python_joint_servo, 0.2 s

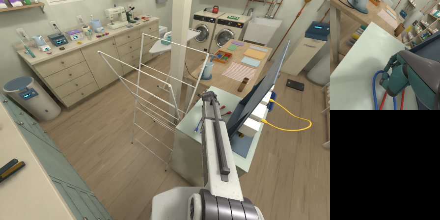R joints 10 82 123 -28 -56 54, 721 -182 922, 3 2 -100, 60 -80 0, 0, tips 18 41 103, 20 56 104, 7 32 72, -8 28 66, -17 30 57. Torso joints 704. Base. Head 0 49. Camera 32 171 1682, 66 0 -75, 0 -100 0
arm.servo_j([0.179, 1.432, 0.123, -0.494, -0.970, 0.945])
arm.gripper.move(0.000)
arm.move_thumb(0.018, 0.041, 0.103)
arm.move_index(0.020, 0.056, 0.104)
arm.move_middle(0.007, 0.032, 0.072)
arm.move_ring(-0.008, 0.028, 0.066)
arm.move_little(-0.017, 0.030, 0.057)
torso.move(0.704)
base.move(0.000, 0.000, 0.000)
head.move(0.000, 0.849)

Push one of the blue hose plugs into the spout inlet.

arm.servo_j([0.178, 1.435, 0.124, -0.494, -0.973, 0.944])
arm.move_thumb(0.018, 0.042, 0.102)
arm.move_index(0.020, 0.053, 0.101)
arm.move_middle(0.007, 0.033, 0.071)
arm.move_ring(-0.008, 0.028, 0.064)
arm.move_little(-0.016, 0.031, 0.057)
head.move(0.000, 0.847)
